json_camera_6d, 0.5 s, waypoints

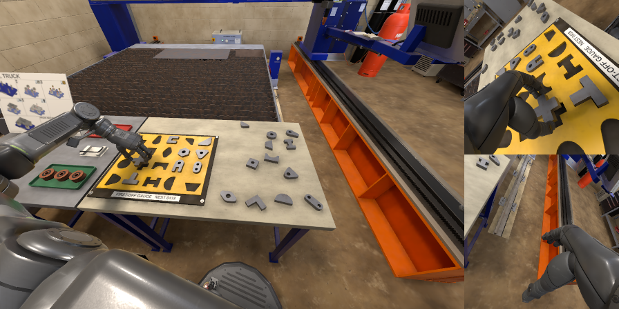R 491 157 294, 1 68 73, 34 -69 64, 96, tips 15 -12 123, 21 106 124, 4 106 125, -13 107 122, -28 104 102. L -386 19 643, 2 68 73, -100 -3 6, 51, tips 15 -12 124, 23 -78 125, 6 -78 125, -10 -43 56, -22 -42 51. Base. Head 20 45. Camera 1390, -1 -68 -73
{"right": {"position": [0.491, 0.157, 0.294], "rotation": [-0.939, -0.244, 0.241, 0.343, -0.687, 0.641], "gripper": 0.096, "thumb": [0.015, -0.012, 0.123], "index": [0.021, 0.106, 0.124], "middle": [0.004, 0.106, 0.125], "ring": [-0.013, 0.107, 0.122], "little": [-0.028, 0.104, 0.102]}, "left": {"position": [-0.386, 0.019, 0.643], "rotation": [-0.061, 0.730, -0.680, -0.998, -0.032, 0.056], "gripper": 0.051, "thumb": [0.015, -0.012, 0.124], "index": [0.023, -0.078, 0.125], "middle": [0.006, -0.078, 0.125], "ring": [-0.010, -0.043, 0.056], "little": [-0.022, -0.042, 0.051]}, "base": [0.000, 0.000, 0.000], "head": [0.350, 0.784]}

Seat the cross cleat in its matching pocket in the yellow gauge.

{"right": {"position": [0.491, 0.157, 0.294], "rotation": [-0.939, -0.245, 0.240, 0.343, -0.686, 0.641], "gripper": 0.096, "thumb": [0.015, -0.012, 0.123], "index": [0.021, 0.106, 0.124], "middle": [0.004, 0.106, 0.125], "ring": [-0.013, 0.107, 0.122], "little": [-0.028, 0.104, 0.102]}, "left": {"position": [-0.394, 0.029, 0.654], "rotation": [-0.076, 0.727, -0.682, -0.997, -0.049, 0.059], "gripper": 0.036, "thumb": [0.015, -0.029, 0.122], "index": [0.023, -0.071, 0.124], "middle": [0.007, -0.070, 0.123], "ring": [-0.010, -0.042, 0.056], "little": [-0.021, -0.041, 0.051]}, "base": [0.000, 0.000, 0.000], "head": [0.350, 0.784]}
